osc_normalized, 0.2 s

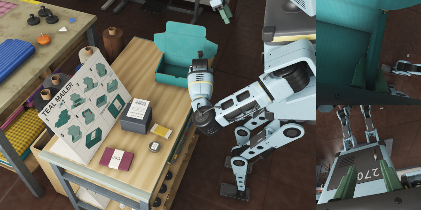R 290 -93 1197, -55 3 -84, -7 -100 1, 43. L 365 -47 861, -1 -57 -82, -100 0 1, 9. Base. Camera 256 1084 1895, 20 -63 -75, -96 -29 0

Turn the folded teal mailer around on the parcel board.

[0.000, 0.000, 0.000, 0.000, 0.000, 0.000, 0.21, 0.047, -0.083, 0.001, -0.010, -0.009, 0.236, 1.00, 0.000, 0.000, 0.000]
